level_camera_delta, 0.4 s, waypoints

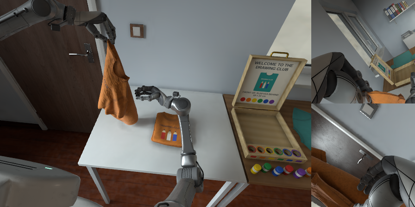R -67 580 659, -98 0 -21, -21 0 98, 26, tips 15 31 134, 25 72 135, 6 73 135, -11 73 131. L -169 309 681, 49 86 13, -84 50 -21, 0, tips 17 -41 135, 26 -52 135, 9 -53 136, -11 -52 132. Base. Camera 863, 3 70 72, 100 -4 0

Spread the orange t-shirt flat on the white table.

R473500489500500500496t500502500i500499500m500498500r500499499 L499499500500499500501t505465484i495518491m497511494r500500500 B500500500
